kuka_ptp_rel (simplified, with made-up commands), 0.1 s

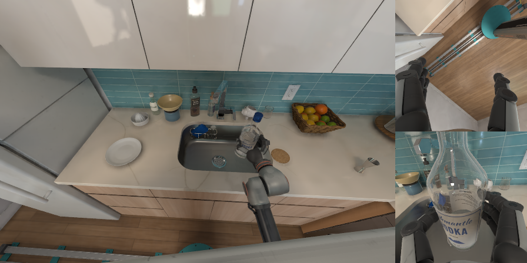R joints -19 1 -7 131 -14 -33 103, 527 -292 169, 99 0 -17, 0 -100 -1, 73, tips 0 -46 145, 23 43 147, 0 44 146, -23 43 147. L joints 62 127 -46 122 -65 98 -137, 221 519 407, 0 0 -100, -76 -65 0, 126, tips 0 76 145, 23 -74 147, 0 -74 147, -23 -74 147. Torso joints 859. Base. Camera 131 -10 675, 68 -6 -73, -9 -100 0

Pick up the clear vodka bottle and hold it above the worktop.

R: PTP_REL {A1 -0.01, A2 0.17, A3 0.15, A4 -0.04, A5 0.22, A6 0.08, A7 0.08}
R: GRIP(57.7)
L: PTP_REL {A1 -0.13, A2 -0.05, A3 0.33, A4 0.20, A5 0.11, A6 0.05, A7 0.33}
